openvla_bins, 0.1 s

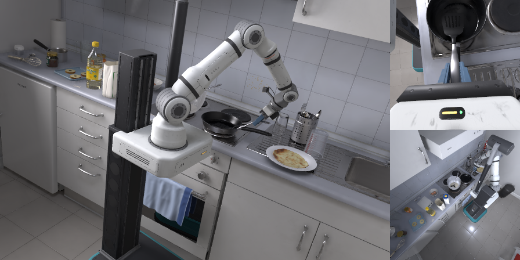R 301 -38 1741, -56 59 58, 54 -27 80, 22. Base. Camera 771, 16 -89 -42

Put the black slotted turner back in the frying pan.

128 129 128 128 128 128 106 128 128 128
